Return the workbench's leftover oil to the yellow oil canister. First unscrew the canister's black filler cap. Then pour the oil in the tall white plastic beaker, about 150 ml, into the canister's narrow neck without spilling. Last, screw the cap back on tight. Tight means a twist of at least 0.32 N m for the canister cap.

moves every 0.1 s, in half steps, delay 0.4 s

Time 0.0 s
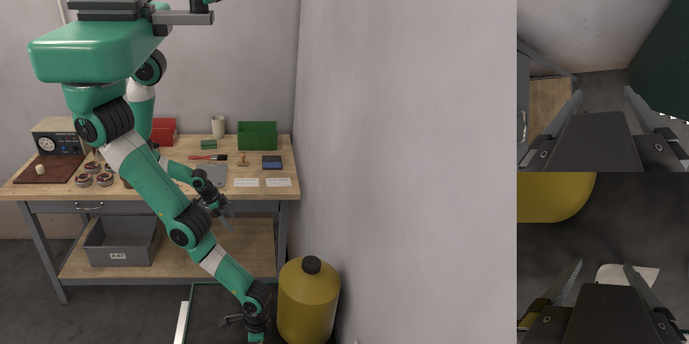C533 R497751392500600500500500400080e458647410 L474750531548588500501500400080e394662531

hold
E508500
E530501
E561501
E594502
E621502
E640502
E647502
E642502
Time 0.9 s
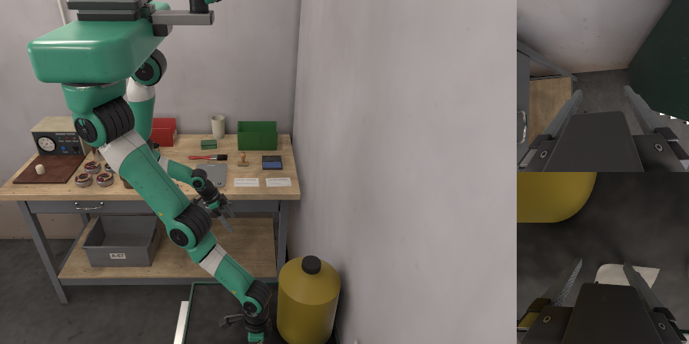C533 R497751392500600500500500400080e458647410 L474750531548588500501500400080e394662531

E626502
E600502
E566502
hold
hold
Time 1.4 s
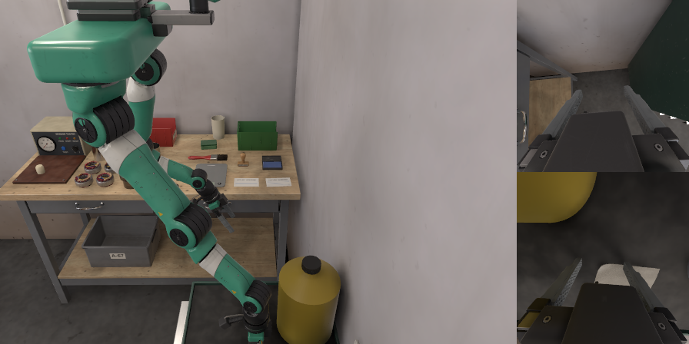C533 R497751392500600500500500400080e458647410 L474750531548588500501500400080e394662531

hold
hold
hold
hold
R504500496499500499500
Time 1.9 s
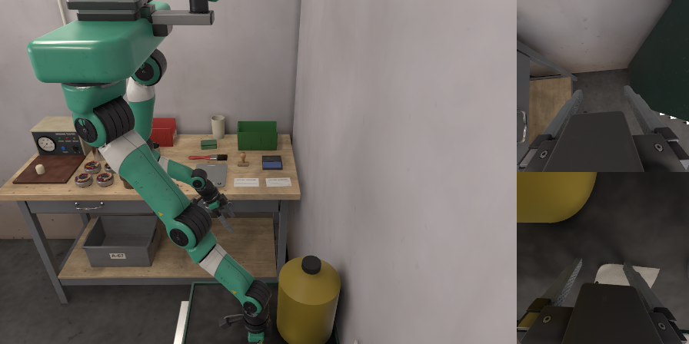C533 R497751392500600500500500400080e458647410 L474750531548588500501500400080e394662531

R524494479493502487500
R546484461486506474500
R549476456481508466500
R543468458477508464500
R527464468472508468500
R513460476469510471500
R497458489469512474500
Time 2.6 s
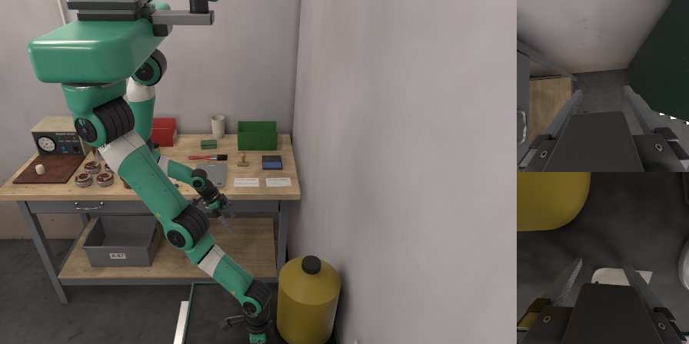C533 R501750389507600496499496400080e455649411 L474750531548588500501500400080e394662531

R486456500469512474500
R477454508467512474500
R473452512468510473500
R473450518469508471500
R476450521472504468500
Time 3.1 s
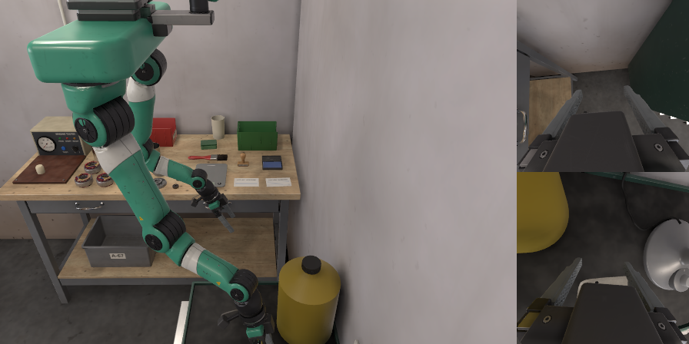C533 R507741382530592474488476404080e438660420 L474750531548588500501500400080e394662531

R482450528475500466500
R489452532481494463500
R498454538487486463500
R501460544491480464500
R503466550496476465500
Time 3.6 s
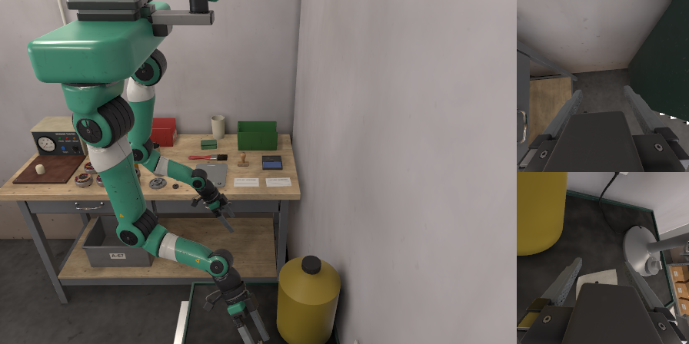C533 R501730385546574450473458413080e417664430 L474750531548588500501500400080e394662531

R503470552503474466500 L503494494499502499500
R502474551509472469500 L515470469496508493500
R499476548512472472500 L527442441493514487500
R495470541515472472500 L534422423490518481500
R494460534518474469500 L540416417491520479500
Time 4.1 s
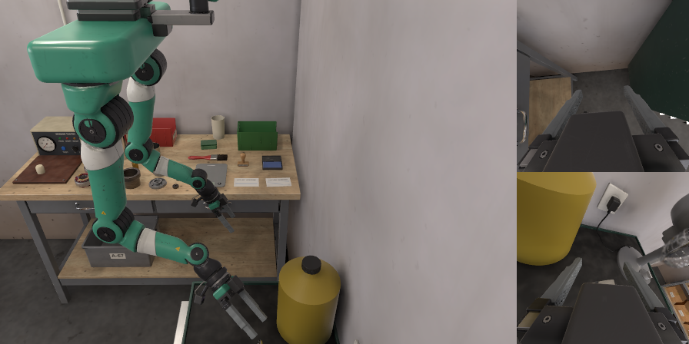C533 R500719394570551450470458415080e402663433 L474750531548588500501500400080e394662531

R493442518518478466500 L538416416491522479500
R496424510518480466500 L538416416491522479500
R503406509516476471500 L537414414489522480500
R515392513515472475500 L537414414489520480500
R526396525512466486500 L538414413489520477500
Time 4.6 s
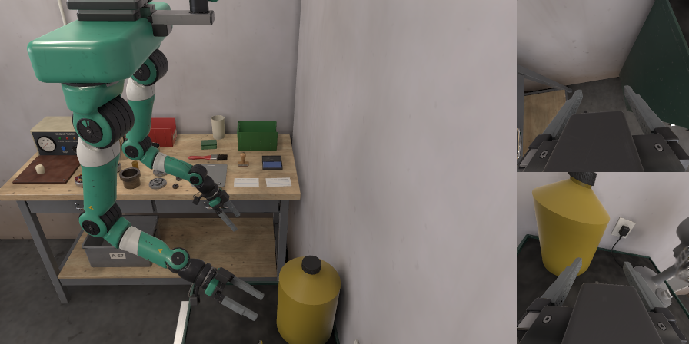C533 R500712404589536472481473406080e393661437 L480737519556582491490496401080e391661535

R536406540509462497500 L537414414491520479500
R540422550507462510500 L536414416491520479500
R541432555504464518500 L534414417491520479500
R543438556502470526500 L533414416491520479500
R543436556501478530500 L533414416491520479500
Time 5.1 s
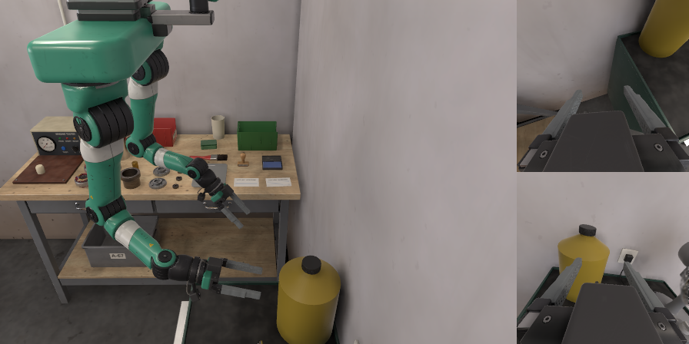C533 R502690408598518495497488401080e395660446 L489717499566571475473492404080e394661540

R541428552499488531500 L533414416492520477500
R537416547499498528500 L531414417492518477500
R532404542504510521500 L533414416492518477500
R525404537508518514500 L531414417491518479500
R515434524507516507500 L531414417491520479500
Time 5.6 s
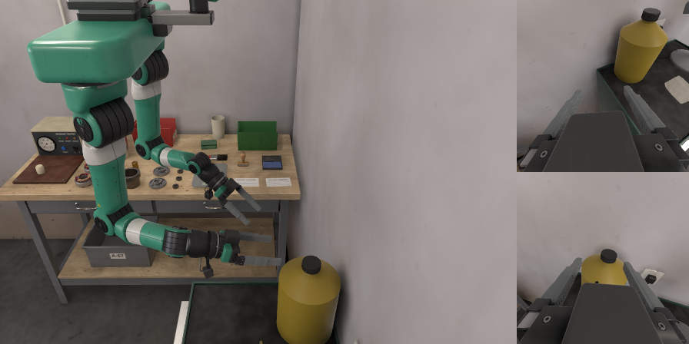C533 R511674421592533521524493403080e403663438 L497697479572556460457492410080e402663538

R508470511 L530414419492520477500
R501494501 L530414419493518479500
L527418421492516480500
L518446447495512486500
L506476477
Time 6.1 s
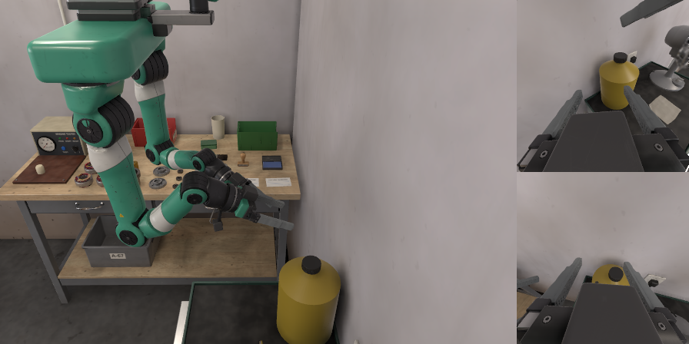C533 R518654430587547516518499402080e420664430 L505677460574540446443495418080e413664531

L500496497
hold
hold
R500504500 L501504501
R500516500e501516499 L500518500e500516500
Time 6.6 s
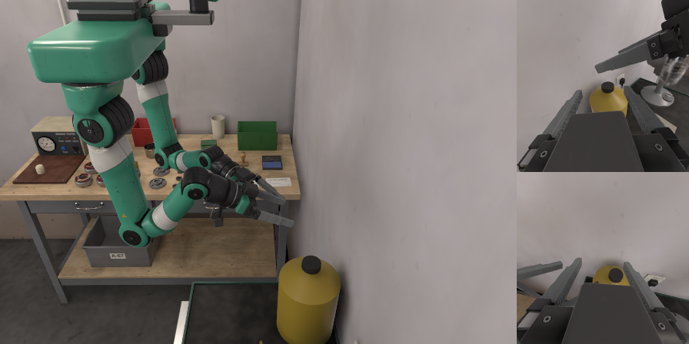C533 R518653430587547515517500401080e421664430 L510662445572528436434500425080e422664523

R500534500e501534499 L500536500e500534500
R500550500e497548500 L500552500e499548501
R501558501e491550503 L500558500e497550503
R500556500e493548501 L500554500e499548501
R499550501e497548500 L500548500e500548500
R500544500e503548500 L500544500e500548500
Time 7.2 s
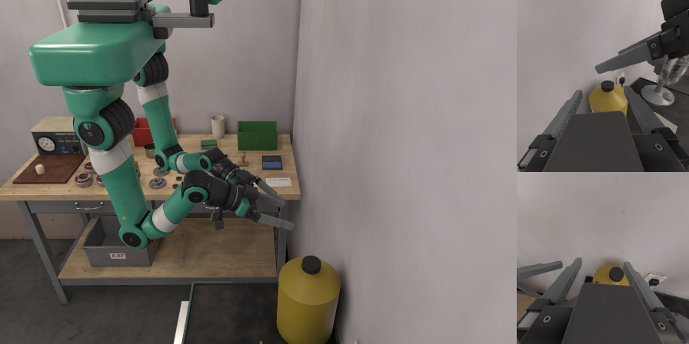C533 R518656430587547515517500402080e420667430 L510665445572527436434500425080e422666523

R500536500e511548497 L500536500e503548497
R500520500e511532497 L500520500e503532497
hold
hold
R500502500
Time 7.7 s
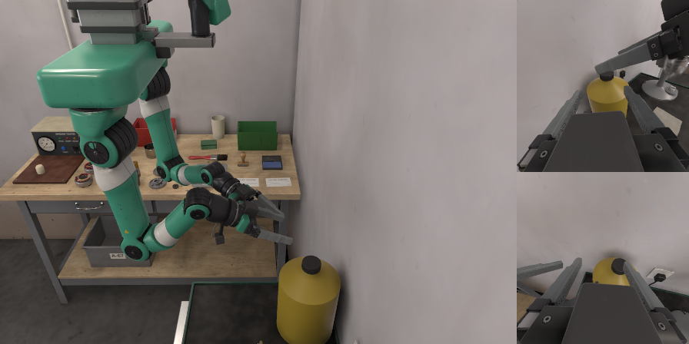C533 R518669430587547515517500402080e419678430 L510677445572527436434500425080e422678523

hold
hold
hold
B505504492
B513512477
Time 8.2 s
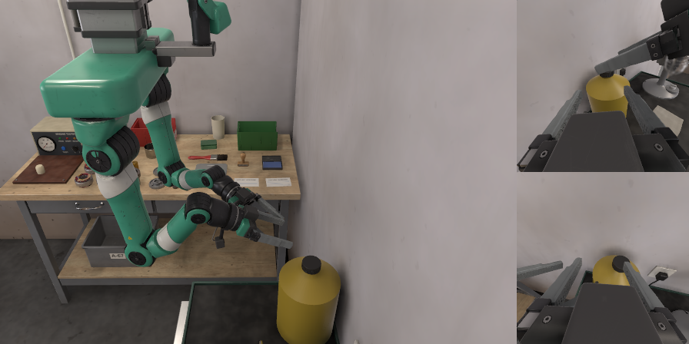C533 R518671430587547515517500402080e421682429 L510680445572527436434500425080e422682523

B524521460
B532527446
B538531437
B540533434
B538532437
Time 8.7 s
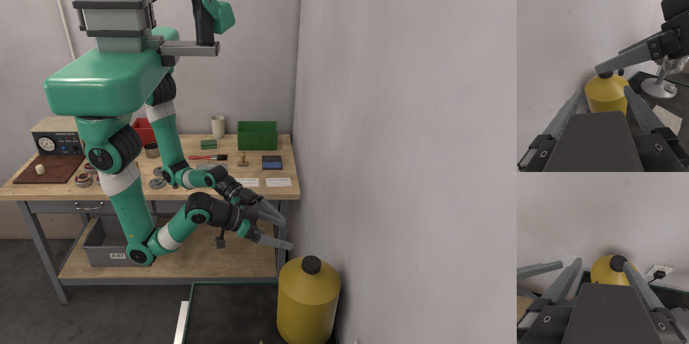C533 R519671429588547511513500401080e422682431 L512680444569527433430500428080e426682525

B533528445
B526521457
B516513472
hold
hold
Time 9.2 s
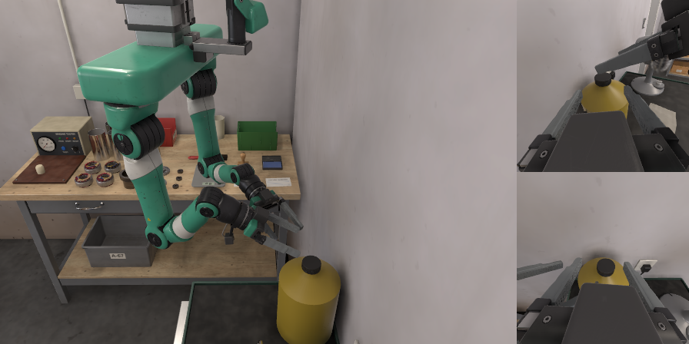C533 R526671422588547491490500401080e431682446 L522680438552527419416500446080e456682536

hold
hold
hold
L502504496502500501500
L512526486509500504500
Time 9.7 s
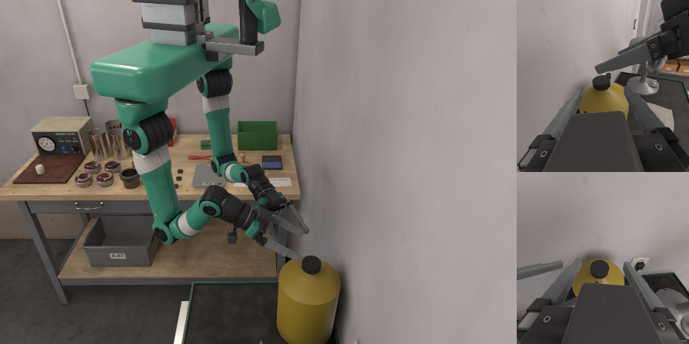C533 R527671419587547485483500401080e435682451 L524680435546527416412500452080e468682538

R502504501 L522552473516500508500
R511530501500498500500 L527564469517500511500
R521556502 L523562471517500511500
R529570501500496500500 L517552479513500506500
R530564499 L511542487507500504500
R530554499500498500500 L504532496504500502500
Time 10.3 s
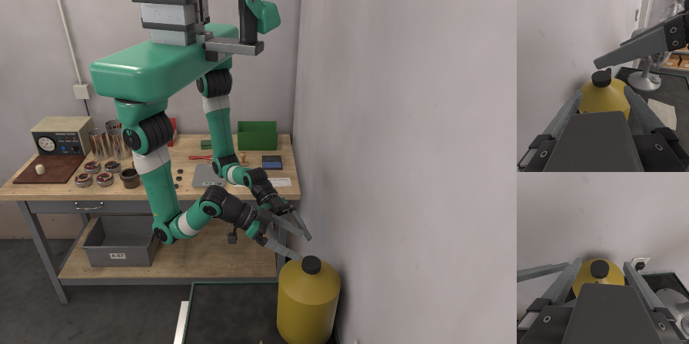C533 R527672419587547485483500401080e435682451 L527686432545534418412500452080e470681535

R531544500 L500524500
R533532496 L500518500
R531524495 L500518500
R521512497
L499514502
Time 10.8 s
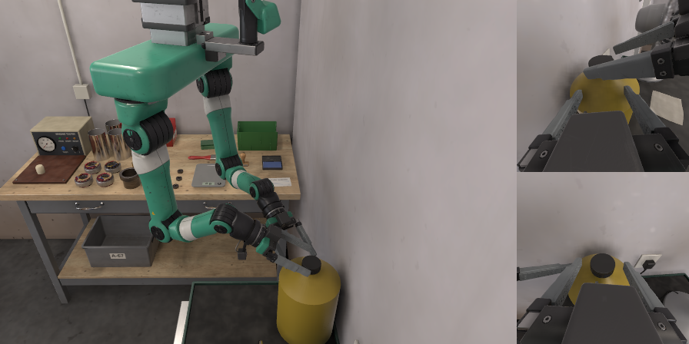C533 R534686419587547487485500401080e432683453 L530697428543542420412500452080e473680530

hold
hold
R503502495
R504502491500500500460
R504502493500500500460
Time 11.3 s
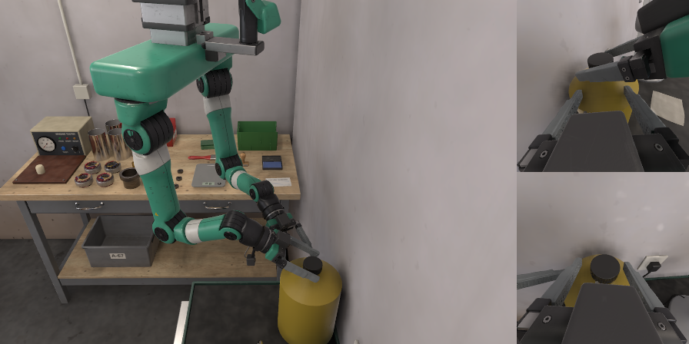C533 R539690418587547487485500401080e435682452 L530697428544541420412500452080e473680530

R502500496500500500460
R500500500500500500460
R500498500500500500460
R500500500500500500460 L499514502
R500500500500496500490
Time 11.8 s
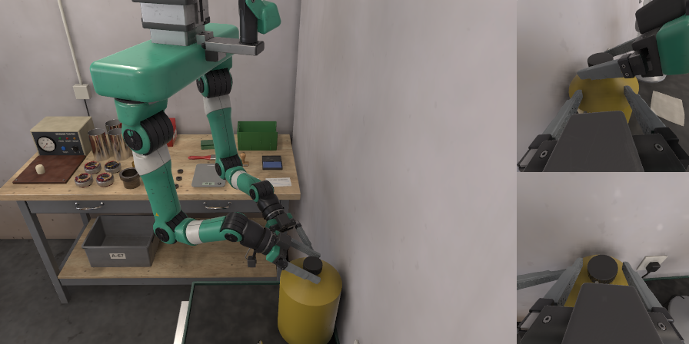C533 R540690417587547487485500401069e435682451 L530697428544540420412500452080e473680530

R499500502500484500490
R500500504499470502490
R500500509501458503500
R500500509500454500500
R499500511500454500500
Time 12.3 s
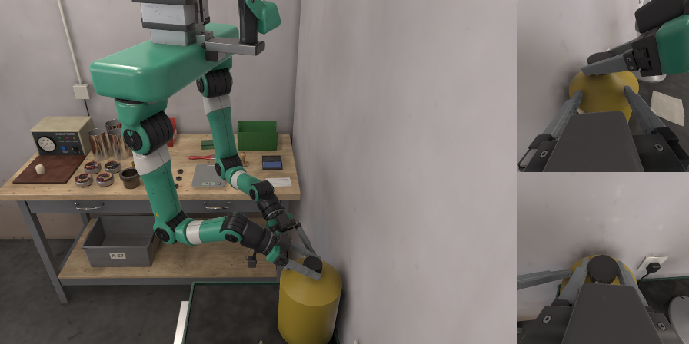C533 R540690417588547488487500401051e436682451 L530697428544541420412500452080e473680530

R497500510500454500500
R497500510500454500500
R497500510500454500500
R496500507500454500500
R496500507500456500500
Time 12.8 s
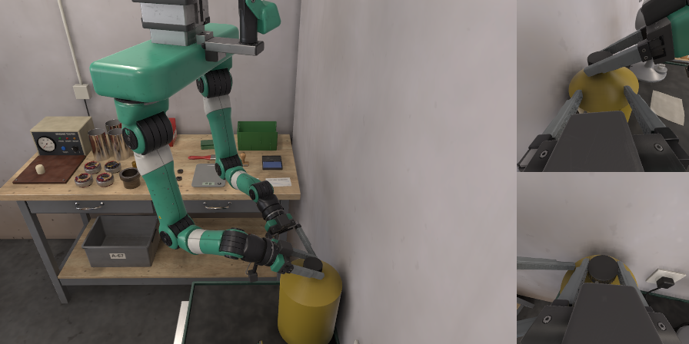C533 R540690418587547516518500402051e441681445 L530698428544541420412500452080e473680530

R496500507500458500500
R496500507500458500500
R495500506500458500500
R496500504500458500500
R496500504499458502500
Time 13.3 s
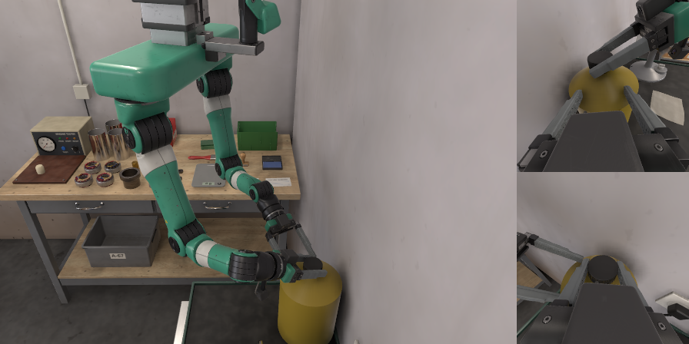C533 R539690420575547546553500415051e450676433 L530698428543541420412500452080e473680530

R496500504499458502500
R496500503500458500500
R496500503500462500515
R497500501500474500500
hold
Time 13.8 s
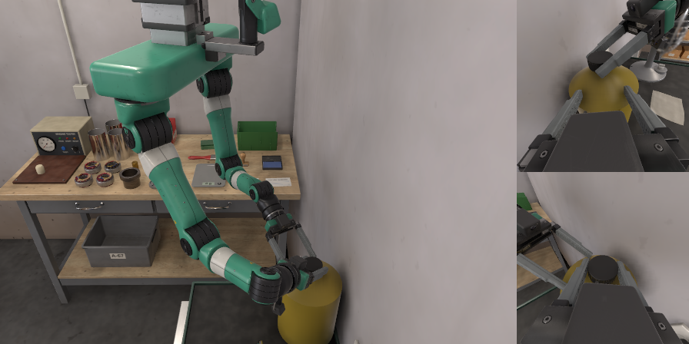C533 R538690421554547570579500439051e462666420 L530698428543541420412500452080e473680530

hold
R500502500499504502500
R503502499499516502500
R505502498500532500500
R505500498500540500500
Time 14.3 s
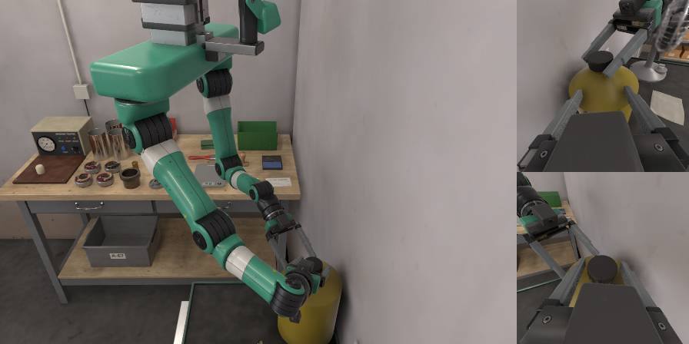C533 R537690421537546580591500458066e472652412 L530698428543541420412500452080e473680530

R504500497500544500500
R504498497501544498500
R504500497501544498500
R504500496501542498500
R504500496501542498500
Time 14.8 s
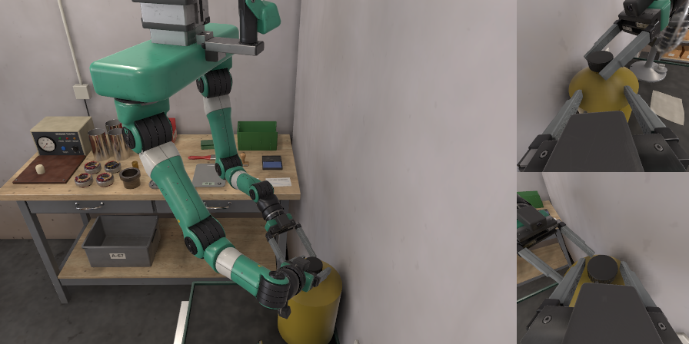C533 R538690421552548571580500441066e465662417 L530698428543541420412500452080e473680530

R504500496501542498500
R504500496503542499500
R503500495502542501500
R503500495500544500500
R503500495500544500500
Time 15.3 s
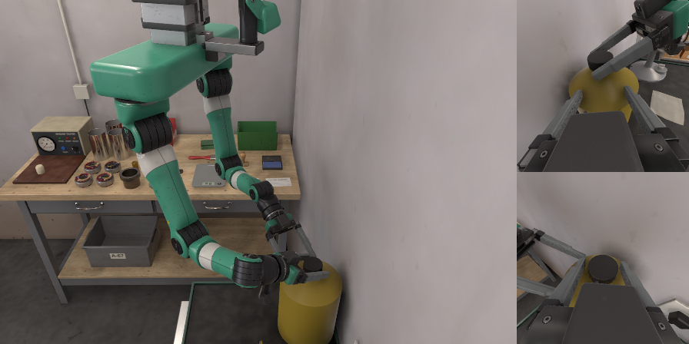C533 R539690420574547548555500416066e453674429 L530698428543541420412500452080e473680530

R503500495500542500500
R501500494500542500500
R500500496498542499500
R500500496499544497500
R500500496499540497500
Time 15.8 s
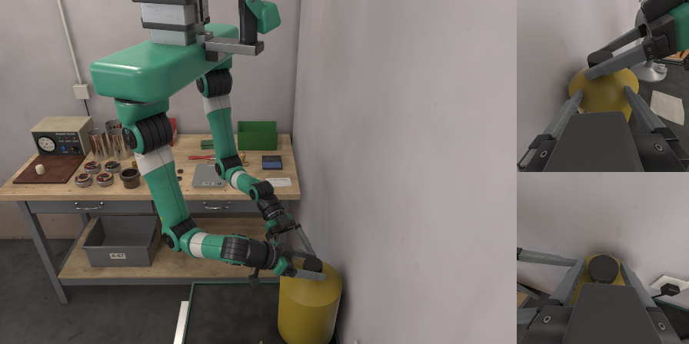C533 R540690418586548520522500402066e444680441 L530698428543541420412500452080e473680530

R500500496501526498500
R499498497500512500500
hold
hold
hold
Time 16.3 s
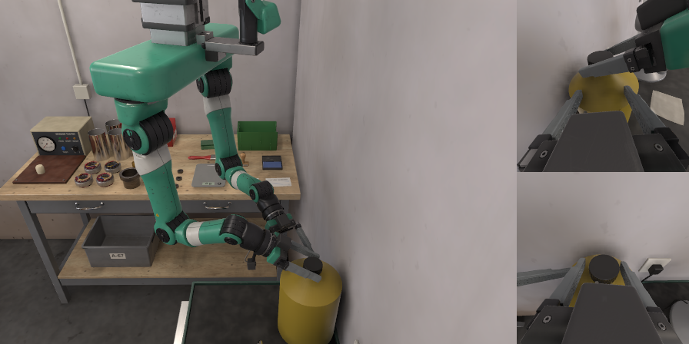C533 R540690417588547490489500401066e436682450 L530698428543541420412500452080e473680530

R500500500
R498498499500500500460
R498498499500500500460
R498500499500500500460
R500500500500500500460
R499500502500498500490
R501502503500484500490
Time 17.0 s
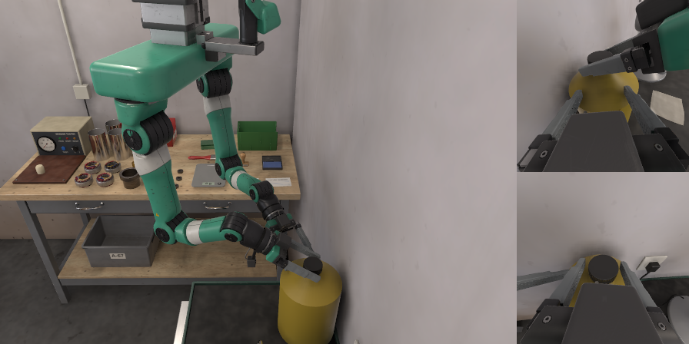C533 R540690417587547487486500401065e436682451 L530698428543541420412500452080e473680530

R500502504500470500490
R499502506500460500500
R499502506500458500500
R499502506500458500500
R499502506500458500500
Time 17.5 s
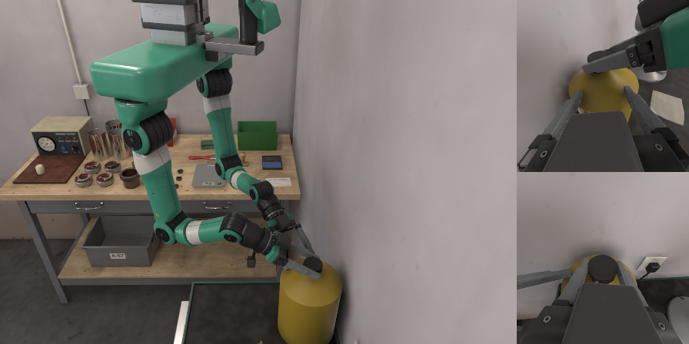C533 R539690417588547490489500401050e436682451 L530698428543541420412500452080e473680530

R498500508500458500500
R496500507500458500500
R496500507500458500500
R496500507500456500500
R496500507500456500500
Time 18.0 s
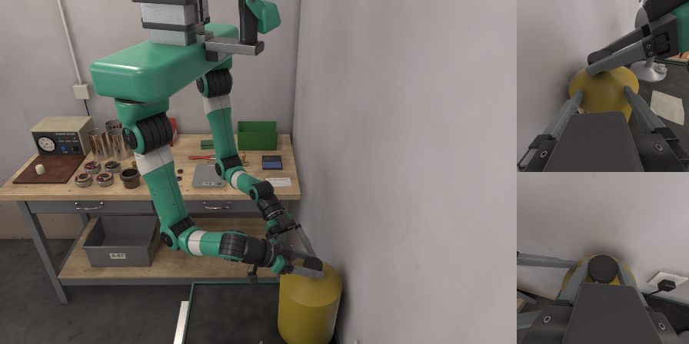C533 R539690418586547520523500403050e443680442 L530698428543541420412500452080e473680530

R495500506500458500500
R496500504500458500500
R496502504500458500500
R496502504500458500500
R496502504500460500500
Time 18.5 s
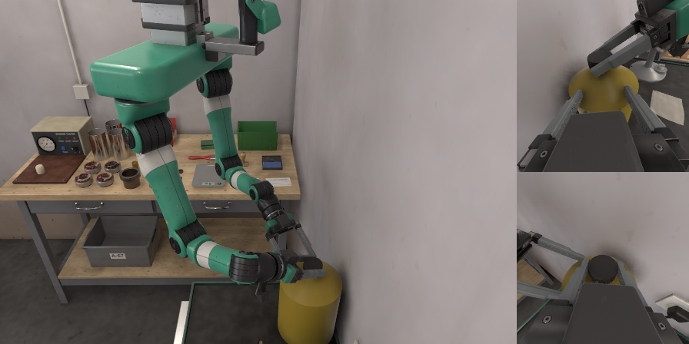C533 R539689419573547549556500417050e452675430 L530698428543541420412500452080e473680530

R494502504500458500500
R494502504500460500516
R495502502500474500500
R497500501
hold
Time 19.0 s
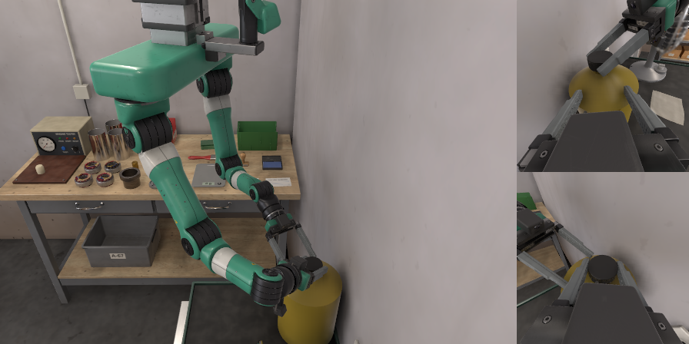C533 R538689420552547571581500441050e464663418 L530698428543541420412500452080e473680530

R502500501499502502500
R504500500499516502500
R505502498500530500500
R504502497500540500500
R504500497501544498500
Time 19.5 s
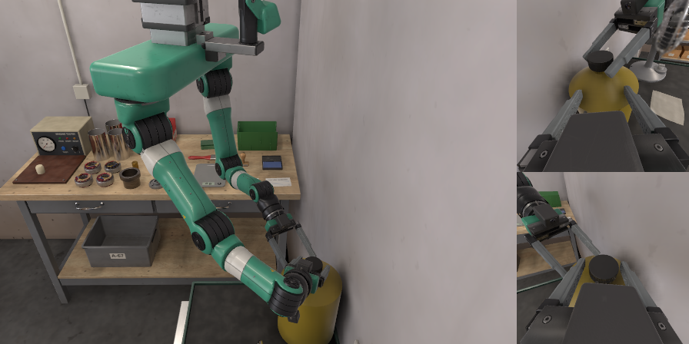C533 R537689421538547580590500457066e471653412 L530698428543541420412500452080e473680530

R504498497501544498500
R504500497501544498500
R504500496503542499500
R504500496503542499500
R504500496500542500500
